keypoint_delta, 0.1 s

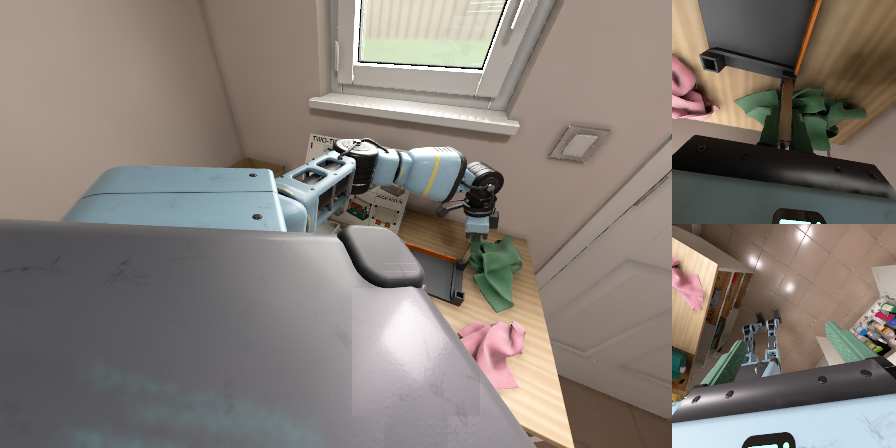R 346 125 -274, 0 100 1, 31 1 -95, 110. L 396 472 434, 27 95 -14, 44 0 90, 14. Base. Head 72 42. Camera 582, 0 67 75, 100 0 0

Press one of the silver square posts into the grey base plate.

R500499501 L502497501490500488502500512 B500500500
